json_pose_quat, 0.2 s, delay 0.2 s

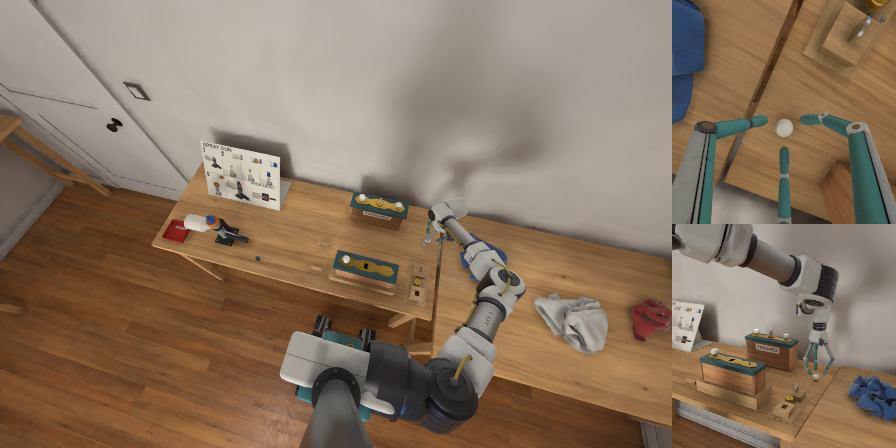R 655 -297 56, 0 0 -100, 5 100 0, 56, tips 0 -35 199, 30 17 199, -30 18 200. Base. Camera 38 8 1245, 43 12 -90, 27 -96 -1
{"arm": {"position": [0.655, -0.297, 0.056], "rotation": [0.002, -0.027, -1.000, -0.002], "gripper": 0.056, "thumb": [0.000, -0.035, 0.199], "index": [0.030, 0.017, 0.199], "middle": [-0.030, 0.018, 0.200]}, "base": [0.000, 0.000, 0.000]}

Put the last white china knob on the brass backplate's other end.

{"arm": {"position": [0.657, -0.300, 0.048], "rotation": [-0.002, -0.023, -1.000, -0.001], "thumb": [0.000, -0.034, 0.199], "middle": [-0.030, 0.018, 0.199]}}
